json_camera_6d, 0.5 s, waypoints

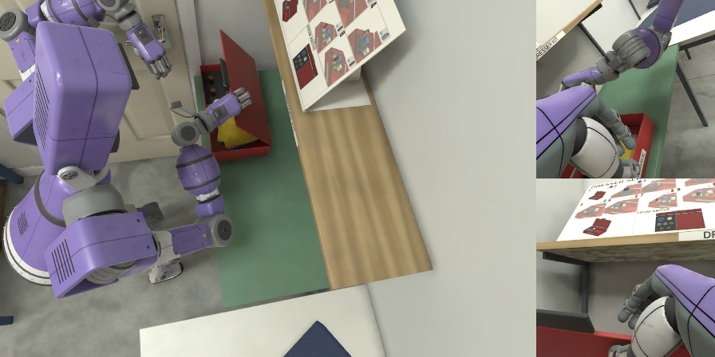R -99 -263 1021, 28 -49 83, 84 -29 -46, 29, tips 15 25 124, 21 69 125, 4 68 125, -13 69 122. L -344 -324 989, -4 41 91, -74 -62 25, 13, tips 15 -33 125, 21 -60 126, 4 -61 125, -13 -61 121. Base. Camera 1113, 11 -35 -93
{"right": {"position": [-0.099, -0.263, 1.021], "rotation": [-0.468, -0.821, -0.328, 0.838, -0.294, -0.459], "gripper": 0.029, "thumb": [0.015, 0.025, 0.124], "index": [0.021, 0.069, 0.125], "middle": [0.004, 0.068, 0.125], "ring": [-0.013, 0.069, 0.122]}, "left": {"position": [-0.344, -0.324, 0.989], "rotation": [-0.667, 0.670, -0.326, -0.744, -0.621, 0.247], "gripper": 0.013, "thumb": [0.015, -0.033, 0.125], "index": [0.021, -0.060, 0.126], "middle": [0.004, -0.061, 0.125], "ring": [-0.013, -0.061, 0.121]}, "base": [0.000, 0.000, 0.000]}

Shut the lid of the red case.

{"right": {"position": [-0.123, -0.277, 1.040], "rotation": [-0.522, -0.807, -0.277, 0.793, -0.341, -0.504], "gripper": 0.027, "thumb": [0.015, 0.027, 0.125], "index": [0.021, 0.069, 0.125], "middle": [0.004, 0.068, 0.125], "ring": [-0.013, 0.070, 0.122]}, "left": {"position": [-0.344, -0.324, 0.989], "rotation": [-0.667, 0.670, -0.327, -0.744, -0.621, 0.247], "gripper": 0.013, "thumb": [0.015, -0.033, 0.125], "index": [0.021, -0.060, 0.126], "middle": [0.004, -0.060, 0.126], "ring": [-0.013, -0.061, 0.121]}, "base": [0.000, 0.000, 0.000]}
